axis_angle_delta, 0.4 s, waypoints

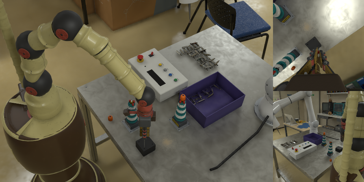R 422 -319 165, 0 0 -100, -42 -91 0, 6. Base. Camera 39 -1154 1498, 25 62 -74, 92 -39 -1

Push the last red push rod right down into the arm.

position: 0.1 0.9 7.3; rotation: -0.06 -0.02 1.00 1.8; gripper: 0.0
